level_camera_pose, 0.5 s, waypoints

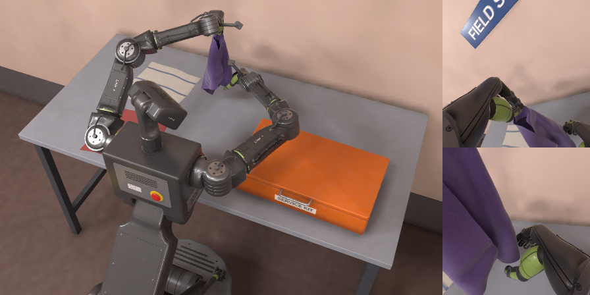R 7 1419 1663, -60 74 30, 45 0 89, 55, tips 15 12 124, 21 81 125, 4 82 125, -13 82 122, -28 84 109. L -30 1163 1672, 6 93 37, -8 37 -92, 0, tips 12 -41 124, 21 -44 124, 4 -54 127, -13 -47 122, -28 -49 109. Base. Camera 1562, -2 74 67, 100 2 0
R502855666440574530545500589055t500500500i500500500m500500500r500500500l500500500 L492791668506593537492537408000t500500500i500500500m500500500r500500500l500500500 B500500500

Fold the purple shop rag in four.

Rm500499500 L493791668t505474488i498510495m501511495
